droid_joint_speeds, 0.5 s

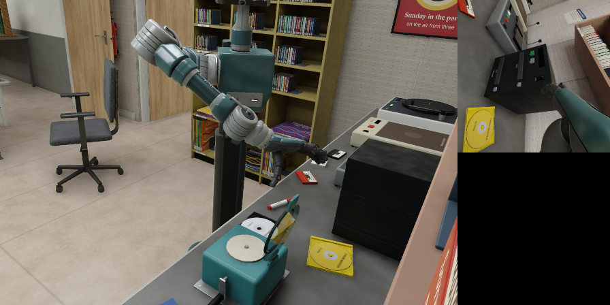R joints 114 20 -132 99 27 18 31, 532 130 230, 45 42 -79, -45 87 21, 96, tips 15 -36 106, 21 130 107, 4 130 108, -13 131 104, -30 123 86. Torso joints 722. Camera 1346 -143 662, -91 8 -41, 7 100 5

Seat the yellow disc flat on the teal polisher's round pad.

[-0.01, 0.00, 0.01, 0.00, 0.02, -0.04, -0.01, 0.00, 0.000, 0.000, 0.000, 0.000, 0.000, 0.000, 0.000, 0.000, 0.000, 0.000, 0.000, 0.000, 0.000, 0.000, 0.000, 0.000]
